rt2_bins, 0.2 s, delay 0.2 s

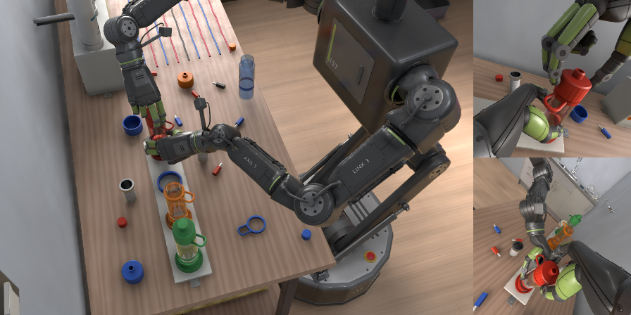R 538 -186 181, 0 0 -100, 0 100 0, 54, tips 15 13 124, 24 81 125, 6 81 125, -10 40 66, -22 39 60. L 538 -185 78, 15 -81 -56, -98 -18 0, 41, tips 15 -18 124, 23 -74 125, 6 -74 126, -10 -43 56, -22 -42 51. Base. Camera 700 644 1120, -25 -53 -81, -90 43 0

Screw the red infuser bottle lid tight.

0 128 128 128 129 130 193 112 128 128 128 128 128 128 128 128 128 128 128 128 128 128 128 128 128 128 128 128 128 186 128 128 128 128 128 128 128 128 128 128 128 128 128 128 128 128 128 128
